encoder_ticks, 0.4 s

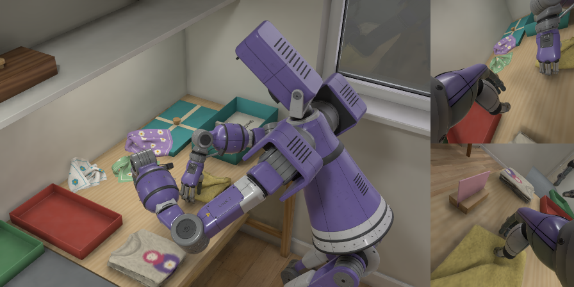R joints 68 15 -53 85 65 -77 -46, 462 43 19, 0 -7 -100, -9 99 -7, 35, tips 15 22 124, 21 72 126, 4 72 125, -12 73 122. L joints 64 54 -30 104 71 -72 -10, 528 241 153, 0 0 -100, -76 65 0, 30, tips 15 -24 124, 21 -69 125, 4 -70 125, -13 -70 121. Torso joints 424. Base. Camera -424 1304 1281, 44 -70 -55, -85 -53 0
2825,2220,1446,3016,2787,1168,1524,35,15,22,124,21,72,126,4,72,125,-12,73,122,2779,2663,1710,3232,2859,1229,1933,30,15,-24,124,21,-69,125,4,-70,125,-13,-70,121,424,0,0,2048

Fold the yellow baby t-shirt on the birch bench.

2822,2221,1446,3013,2786,1172,1519,36,15,21,124,21,70,125,4,72,125,-12,71,122,2780,2662,1709,3231,2859,1229,1932,30,15,-24,124,21,-69,125,4,-70,125,-13,-70,121,424,0,0,2048
